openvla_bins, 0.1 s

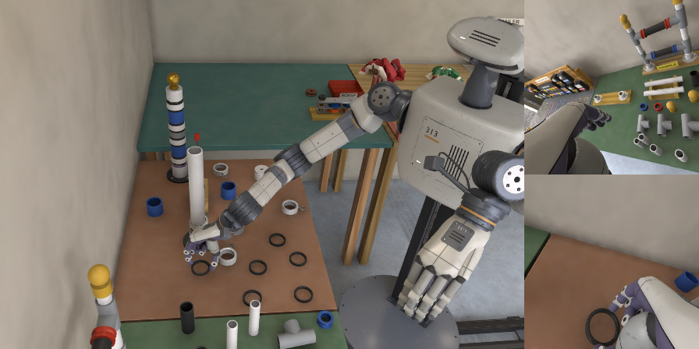R -170 248 1270, -12 90 41, -96 -20 17, 31, tips 15 15 125, 15 77 125, 6 44 71, -10 40 63, -21 40 57. L 273 188 766, -5 79 61, 73 -38 56, 96, tips 15 12 123, 21 -106 124, 4 -106 125, -13 -107 122, -28 -104 102. Camera 1015, 5 -79 -61

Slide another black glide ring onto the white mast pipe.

129 114 117 129 125 126 42 128 128 128 128 128 128 128 128 128 128 128 128 128 128 128 128 128 128 128 128 128 255 128 128 128 128 128 128 128 128 128 128 128 128 128 128 128
